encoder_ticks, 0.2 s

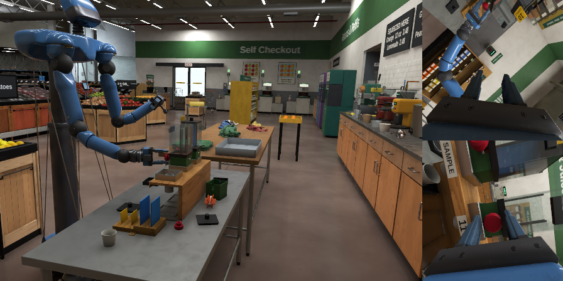R joints 4 8 66 121 -28 -35, 672 -170 238, 94 33 -1, 1 0 100, 51. L joints 32 5 119 96 -106 -108, 436 190 488, 27 -96 -7, 61 12 79, 43. Torso joints 773. Base. Camera 1318 -1727 634, -24 95 -18, 97 25 3
2096,2139,2801,3426,1731,1654,51,2417,2100,3405,3142,841,820,43,773,0,0,2048

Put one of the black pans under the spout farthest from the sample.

2101,2123,2821,3414,1728,1666,51,2418,2099,3405,3142,841,820,43,773,0,0,2048
